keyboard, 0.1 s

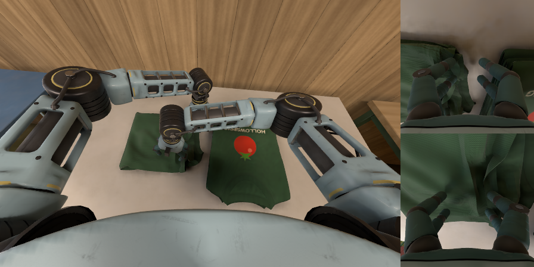R -116 497 221, -20 98 5, 96 20 -19, 70, tips 19 -43 131, 19 43 131, -19 44 131, -19 -43 131. L -3 502 371, -1 100 0, 100 1 -7, 39, tips 19 28 131, 19 -28 131, -19 -28 131, -19 28 131. Base. Head 0 58. Camera 539, 0 85 53, 100 0 0

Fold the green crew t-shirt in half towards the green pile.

R> d2 r4 z14 thumb 0 -3 0 index 0 4 0 middle 0 4 0 ring 0 -3 0 L> a1 r2 q1 z7 thumb 0 1 0 index 0 -1 0 middle 0 -1 0 ring 0 1 0
